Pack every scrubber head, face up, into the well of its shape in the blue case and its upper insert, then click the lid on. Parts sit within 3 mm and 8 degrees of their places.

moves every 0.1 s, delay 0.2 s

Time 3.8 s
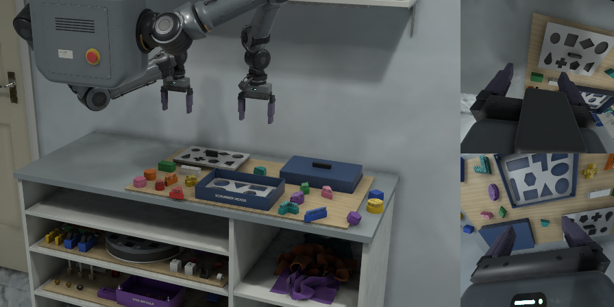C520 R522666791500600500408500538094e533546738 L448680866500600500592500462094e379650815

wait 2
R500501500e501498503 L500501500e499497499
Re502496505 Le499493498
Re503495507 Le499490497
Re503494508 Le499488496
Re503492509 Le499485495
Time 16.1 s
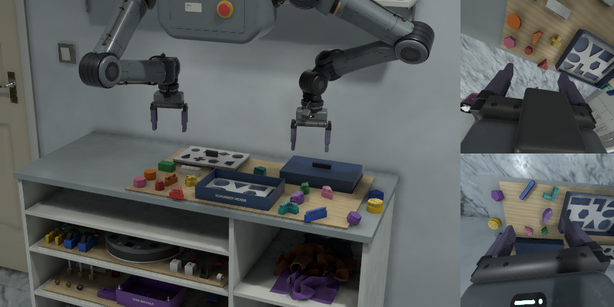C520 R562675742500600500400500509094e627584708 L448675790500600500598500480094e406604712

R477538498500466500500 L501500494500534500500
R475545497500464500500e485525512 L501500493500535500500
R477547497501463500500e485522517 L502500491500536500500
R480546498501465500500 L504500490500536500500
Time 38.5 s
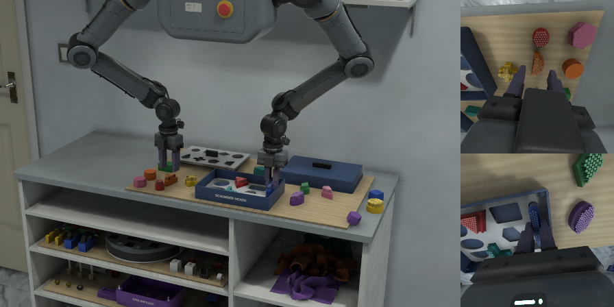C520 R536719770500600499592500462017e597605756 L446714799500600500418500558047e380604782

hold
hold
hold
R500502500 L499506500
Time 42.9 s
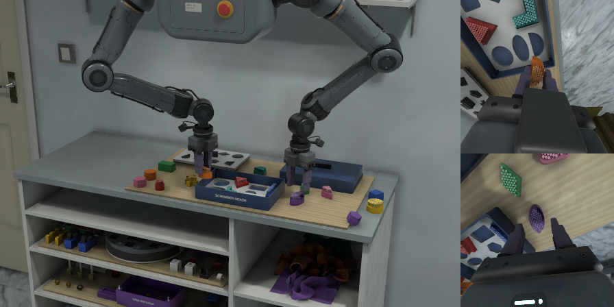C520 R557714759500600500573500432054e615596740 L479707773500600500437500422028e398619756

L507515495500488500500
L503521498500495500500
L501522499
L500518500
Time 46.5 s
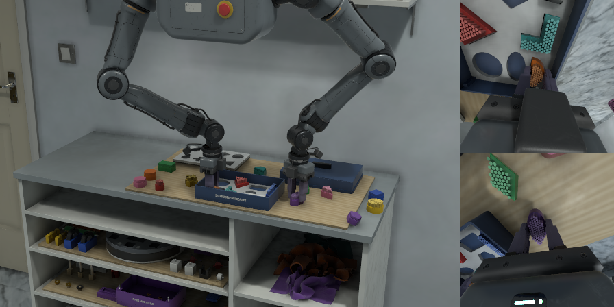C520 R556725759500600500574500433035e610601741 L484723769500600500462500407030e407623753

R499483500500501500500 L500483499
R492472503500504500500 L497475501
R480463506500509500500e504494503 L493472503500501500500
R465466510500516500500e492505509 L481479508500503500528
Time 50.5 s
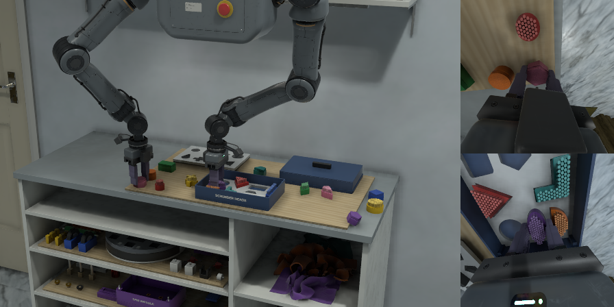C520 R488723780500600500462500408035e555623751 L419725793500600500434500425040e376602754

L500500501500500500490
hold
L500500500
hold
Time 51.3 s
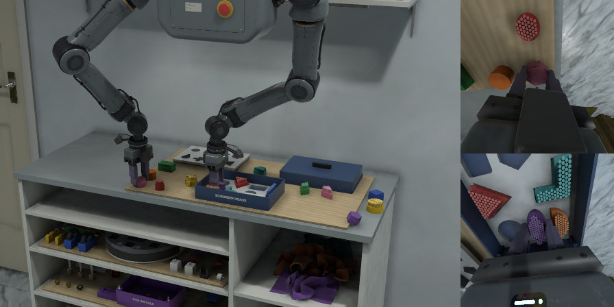C520 R488724780500600500462500408035e555623751 L419725793500600500434500425040e376602754

hold
hold
R499495498 L501494499
R500484499e506500501 L503484499
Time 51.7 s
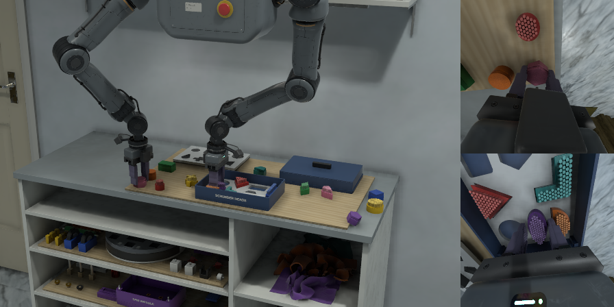C520 R488723780500600500462500408042e555623751 L419725793500600500433500425040e376602754

R502475500 L511472498
R506471500 L524463494500499500500e495492490
R517477495500499500535 L539467490500497500500e505503486
R533489492500497500500 L552481487500496500500e517516488
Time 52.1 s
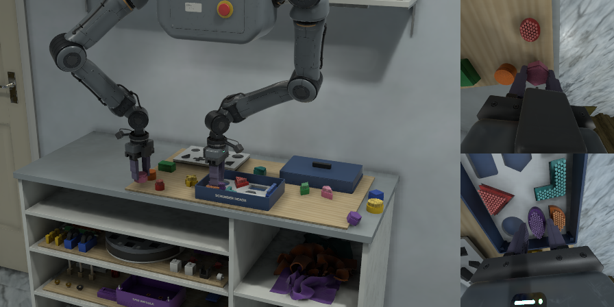C520 R489715780500600500462500407039e560623750 L423715793500600500434500425040e373599752

R548498489499495499500 L560493486500495500500e526524491
R556501488499493499500 L561498486500494500500
R559501486500492500500 L559500486500493500500
R560500485500490500500 L559500486500492500500
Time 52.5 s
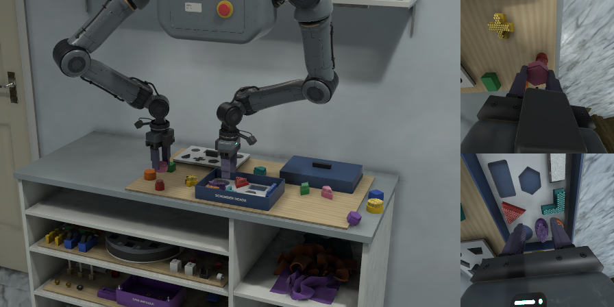C520 R505711776500600500467500405066e577621745 L446708787500600500439500421040e383607748

R560500486500489500500 L560500485500491500500
R560500487500487500500 L559500485500492500500
R561501486500486500500e547470486 L559500486500493499500
R560501486500486500500 L559500486500493499500
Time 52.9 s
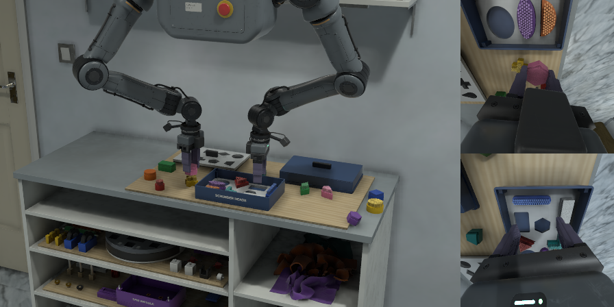C520 R528711770500600500480500402074e595614740 L469708782500600500448500415040e393616751

R560500486500486500500 L559500486500494500500
R560500485500486501500 L558499486500495500500
R561500486500486500500 L553499487
R560500486500487500500 L543500489499498500500
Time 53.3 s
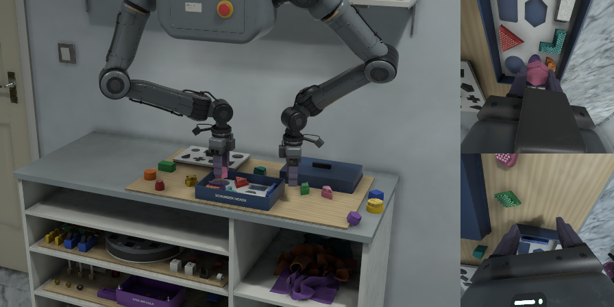C520 R559711764500600500505500400074e617598730 L499708775500600500458500409040e416627761

R559500486500488500500 L529507493500498500500
R560500486500489500500e517473482 L517517496500498499500
R559500486500491500500e514475484 L507522498
R559500486500492500500 L502521500
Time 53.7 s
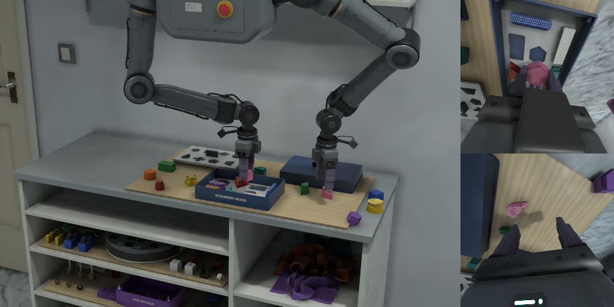C520 R582711758500600500522500403074e625588722 L515709771500600500461500408040e428629762

R556503486500494500500 L500516500
R550508488500495500500 L500510500
R538512492500496500500 L499505500
R525513494500498500500
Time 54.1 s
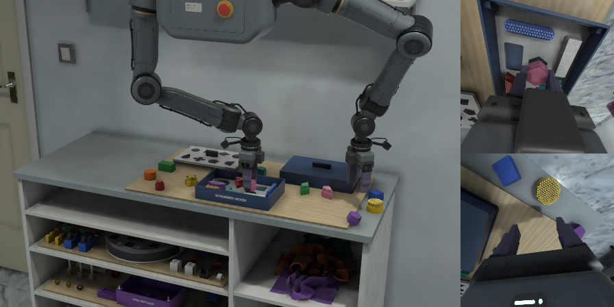C520 R609711752500600500534500406074e629579715 L517718770501600500462500408040e433630762

R512510497500499500500
L500500500
R501501500
hold
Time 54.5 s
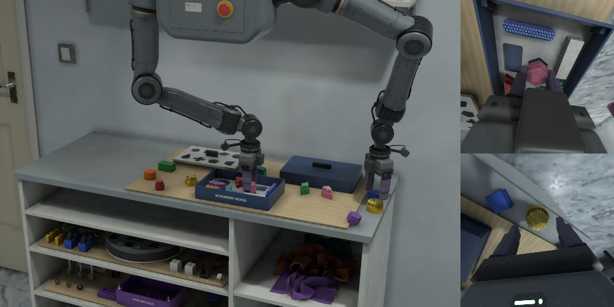C520 R621717749500600500538500408074e629580715 L516719770501600500462500408040e433630762

R500500500
hold
hold
R499504500 L500502500
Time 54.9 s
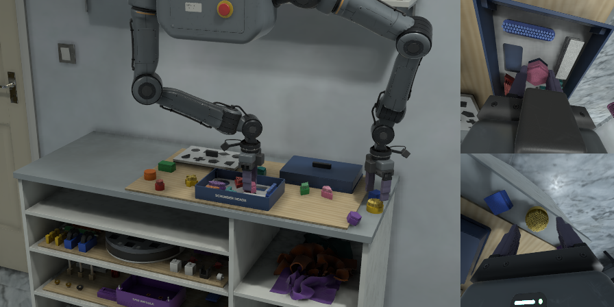C520 R621717749500600500538500408074e629580715 L517719771501600500462500408040e433630762

R498510500 L500504500
R498515499 L500504500
R499517499 L500503500
R499515500
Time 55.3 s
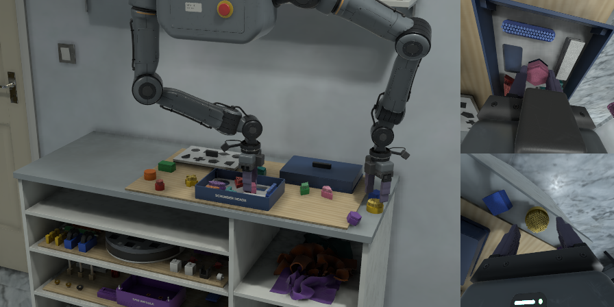C520 R620719749500600500538500408074e628582716 L517720770501600500462500408040e434630762

R500511501501500500460 L500501500
R501507500501500500460 L500502500
R501503499500500500460 L500503500
R500501500 L500504500
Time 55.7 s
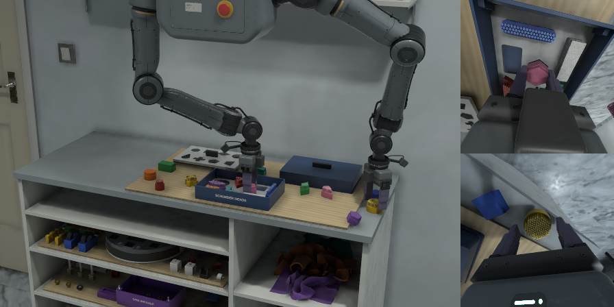C520 R620726749500600500538501408074e625587719 L517721771501600500462500408040e434630762

R500500501500500500460 L500504500
R500500500500500500490 L500504500
R500500500500500500490 L500503500
R500500500500500500490
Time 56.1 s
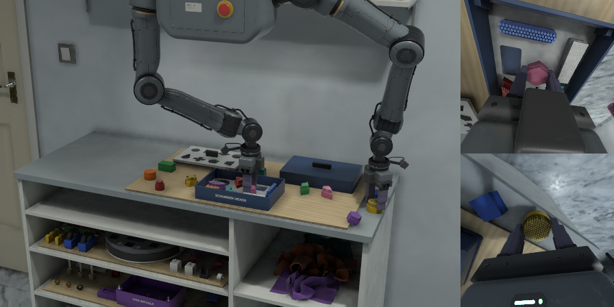C520 R620726749500600500538500408055e625587719 L517723770501600500462500408040e435630762

hold
hold
hold
hold
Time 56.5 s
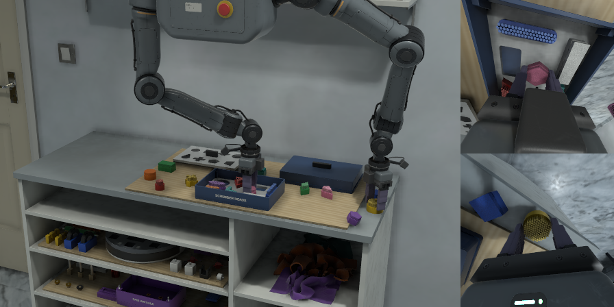C520 R620726749500600500538500408055e625587719 L517724770501600500462500408040e435630762

hold
L500501500500500500510
L500501500500500500504
hold
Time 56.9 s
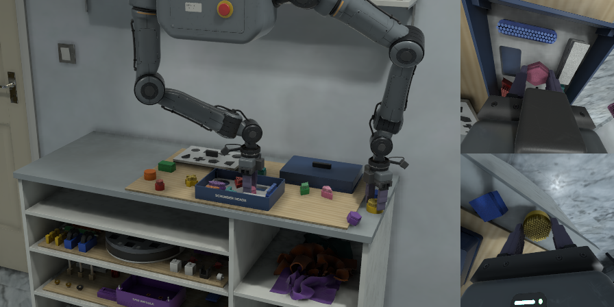C520 R620726749500600500538500408055e625587719 L517724770501600500462500408040e435630762

hold
L500500500
hold
R500494500 L500493500
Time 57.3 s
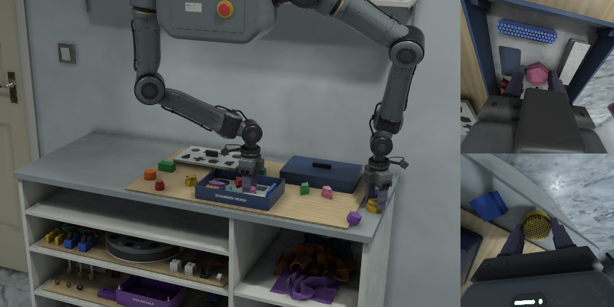C520 R620726749500600500538500408055e625587719 L517724770500600500462500408044e435630762

R500483500 L500483500
R495470502 L498475502
R486459505e513472488 L493471505
R472462510 L483477513500500501510
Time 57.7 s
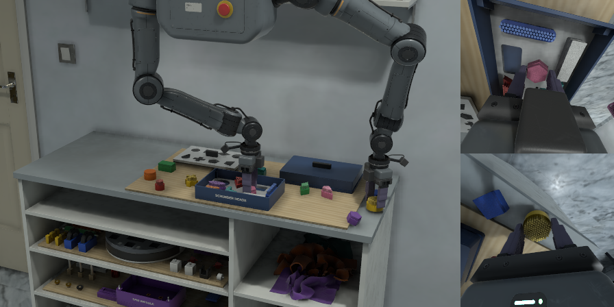C520 R620721749500600500538500408055e628582715 L517719771501600500462500408044e432630762

R457477515 L471490524
R446490519 L460499533
R441497520 L453500538
R441500520 L452500539
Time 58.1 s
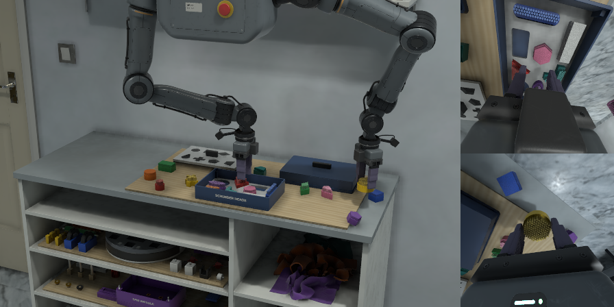C520 R606707754500600501538501408055e630578716 L507711778500600500462500408044e421628760

R441501521e486524531 L452501540500501500500
R441500521e483524534 L452500540
R442499521 L451500540500501500500e494495480
R442500520 L452500540e501497483
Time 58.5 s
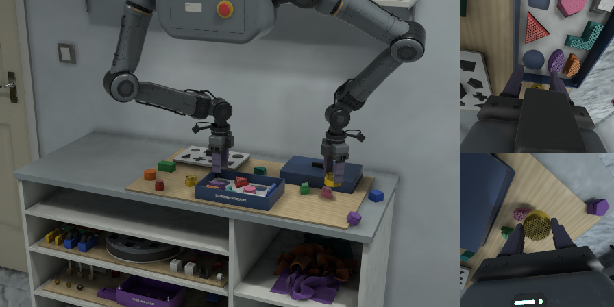C520 R583707762500600500538500408055e626586725 L489711793500600500461500408054e413625755

R442500520 L451500540e505500490
R442500521 L451500541501501501500e508502497
R441500521 L451500540e510504503
R442500520 L454501537e509504511
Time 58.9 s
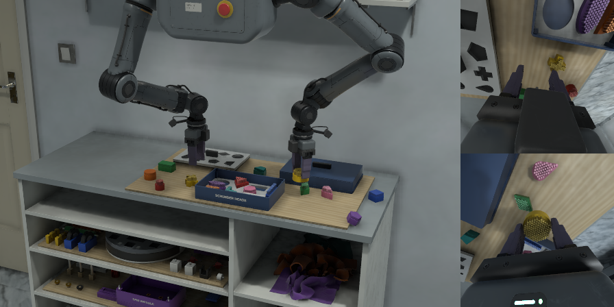C520 R554707772500600500538501408055e611600743 L464711813500600500460500408054e414625747

R442500521 L459503534
R442500520 L469507526500500500500
R441500520 L480511517
R443500520 L489509509
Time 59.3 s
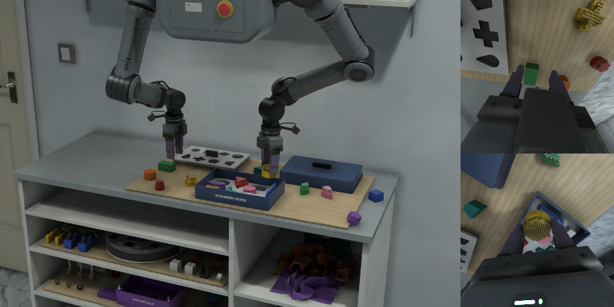C520 R527707781500600500538500408055e590610756 L445712829500600500459500409054e417626753

R444499520 L495504504
R450499517
R461500513
R475506509
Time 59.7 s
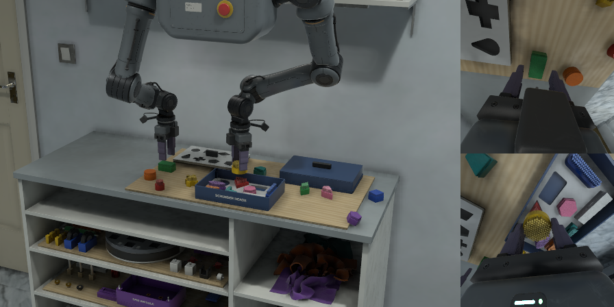C520 R505707789500600500538500408055e572613763 L440715832500600500459500409054e415626756

R488516505
R496522502
R499521500
R499516500
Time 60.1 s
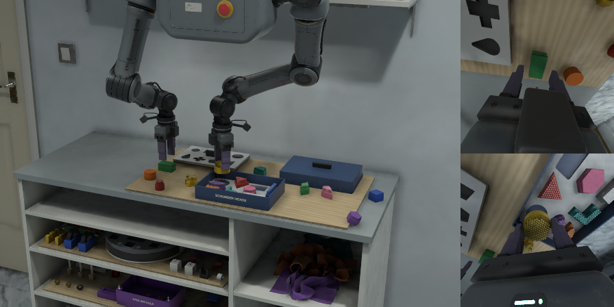C520 R493711793500600500538500408055e558614766 L440715832500600500459500409054e415626756

R500511500
R501506500
hold
hold
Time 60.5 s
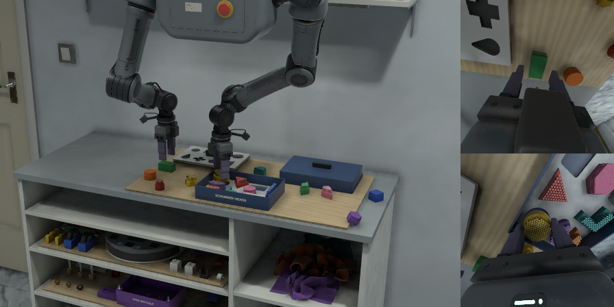C520 R492718793500600500538500408055e555615765 L441715832500600500459500409054e415626756

hold
hold
hold
hold
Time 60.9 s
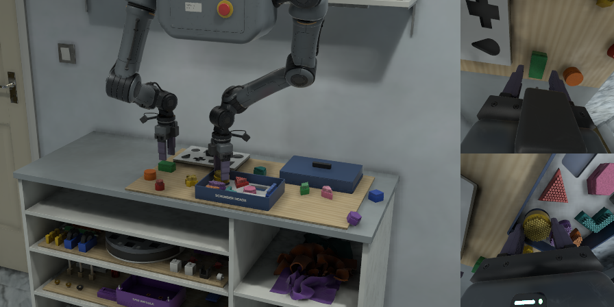C520 R492719793500600500538500408055e555615765 L441715832500600500459500409054e415626756

hold
R500502500 L500504499
R500504500 L499508499
R499504499 L498513500500501500500
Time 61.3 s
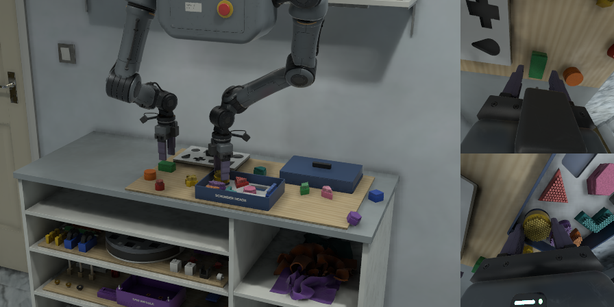C520 R492719793500600500538500408055e555615765 L441715832500600500459500409054e415626756

R499502500 L499516501
R500501501 L500514500
R501501501 L500511499500500500460
R500502500 L499507500500500500460
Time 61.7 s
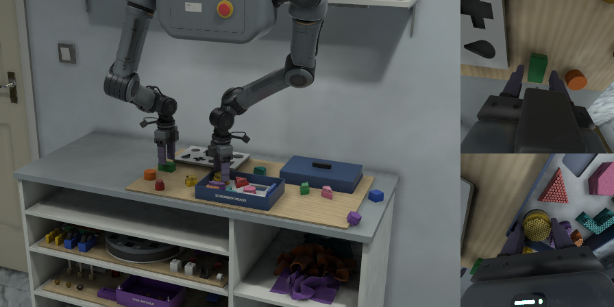C520 R492720793500600500538500408055e554615765 L440721832500600500458500409054e413626759

R500503500 L500503501500500500460
R500504500
R500504500 L501500500500500500460
R499503500 L500500499500500500465
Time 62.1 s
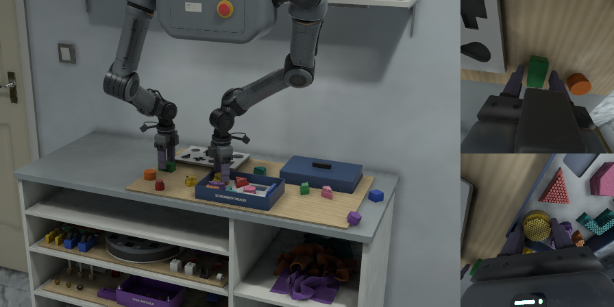C520 R492721793500600500538500408055e554615765 L440724832500600500458500409047e413626760

R500503500
L500500500
hold
R500500500
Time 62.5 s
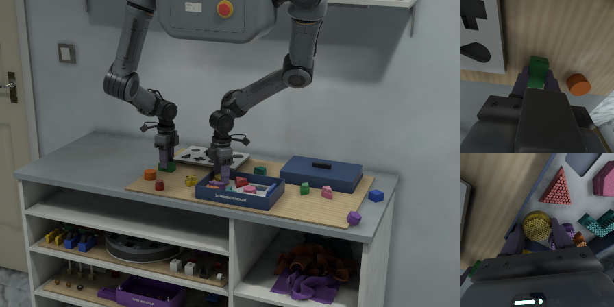C520 R492723793500600500538500408055e553615765 L440724832500600500458500409035e413626760

hold
hold
hold
R500500500500500500510
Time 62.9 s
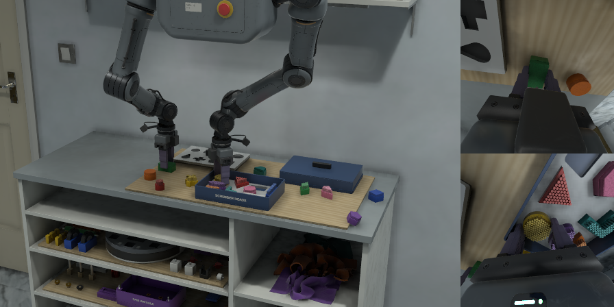C520 R492723793500600500538500408055e553615765 L440724832500600500458500409035e413626760

R500500500500500500504
hold
hold
hold
